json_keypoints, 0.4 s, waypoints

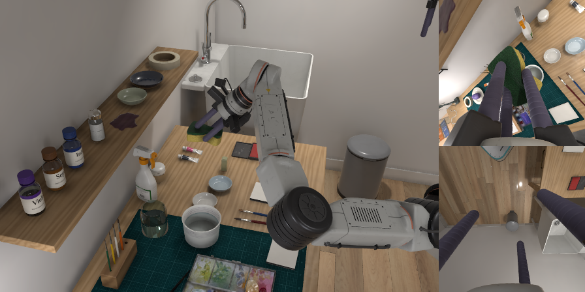R 485 -240 608, 0 0 -100, 0 100 0, 116. L 605 549 405, 47 44 -77, 32 -89 -32, 36. Camera -304 1072 1075, 70 -44 -57, -52 -85 2
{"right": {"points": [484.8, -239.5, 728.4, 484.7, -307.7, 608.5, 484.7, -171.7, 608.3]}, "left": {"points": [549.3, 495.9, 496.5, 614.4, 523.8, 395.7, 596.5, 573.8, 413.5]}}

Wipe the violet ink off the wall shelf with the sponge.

{"right": {"points": [484.9, -239.8, 728.3, 484.8, -307.8, 608.3, 484.8, -171.8, 608.3]}, "left": {"points": [592.6, 528.8, 572.4, 657.1, 559.8, 472.3, 638.5, 607.6, 489.9]}}
